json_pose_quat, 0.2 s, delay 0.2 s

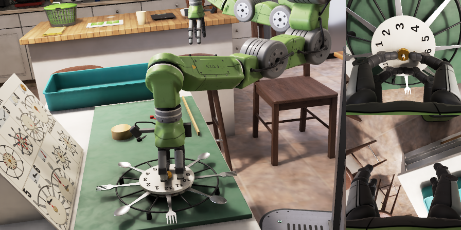R 516 -465 985, 0 0 -100, 0 100 0, 126, tips 18 -74 147, 18 74 147, -18 74 147, -18 -74 147. L 402 564 866, 1 1 -100, 17 -98 -1, 19, tips 18 17 130, 18 -18 130, -18 -6 130, -18 6 130. Base. Camera 170 1389 1362, 24 -90 -37, -97 -23 -8
{"right": {"position": [0.516, -0.465, 0.985], "rotation": [0.000, 0.000, 1.000, 0.001], "gripper": 0.126, "thumb": [0.018, -0.074, 0.147], "index": [0.018, 0.074, 0.147], "middle": [-0.018, 0.074, 0.147], "ring": [-0.018, -0.074, 0.147]}, "left": {"position": [0.402, 0.564, 0.866], "rotation": [0.003, -0.996, -0.087, -0.003], "gripper": 0.019, "thumb": [0.018, 0.017, 0.130], "index": [0.018, -0.018, 0.130], "middle": [-0.018, -0.006, 0.130], "ring": [-0.018, 0.006, 0.130]}, "base": [0.000, 0.000, 0.000]}

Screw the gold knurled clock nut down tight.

{"left": {"position": [0.407, 0.580, 0.865], "rotation": [0.003, -0.924, 0.382, 0.000], "gripper": 0.004, "thumb": [0.018, 0.008, 0.126], "index": [0.018, -0.005, 0.124], "middle": [-0.018, 0.005, 0.123], "ring": [-0.018, -0.005, 0.123]}}
